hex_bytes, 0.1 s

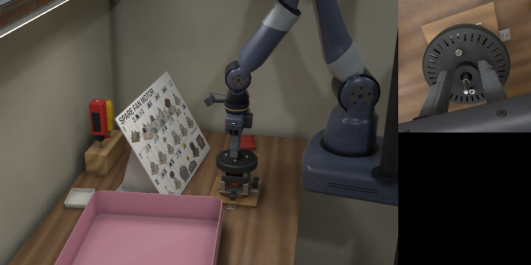R 103 771 1596, -1 100 -1, 20 1 98, 38. Base. Camera 912, 0 41 91, 100 0 0

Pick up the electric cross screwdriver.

800800800800800800930800800800
